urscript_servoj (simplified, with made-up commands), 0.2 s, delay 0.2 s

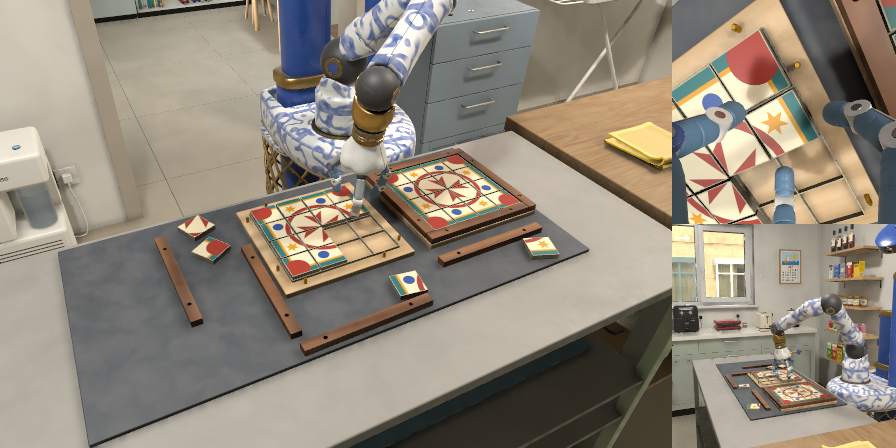R joints -34 43 -73 114 36 66 -85, 396 -147 60, -19 -2 -98, 85 49 -18, 69, tips 0 -42 146, 36 21 146, -36 22 147. Torso joints 520. Base. Camera 1179 -601 680, -70 37 -61, 46 89 1
servoj([-0.5949, 0.7468, -1.2713, 1.9830, 0.6366, 1.1528, -1.4889])
rq_move(132)
set_thumb([0.000, -0.042, 0.146])
set_index([0.036, 0.021, 0.146])
set_middle([-0.036, 0.022, 0.147])
set_torso([0.520])
set_base([0.000, 0.000, 0.0000])

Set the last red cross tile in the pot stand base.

servoj([-0.3886, 0.7490, -1.3020, 1.9657, 0.6732, 1.1343, -1.5575])
rq_move(131)
set_index([0.037, 0.021, 0.146])
set_middle([-0.037, 0.022, 0.147])
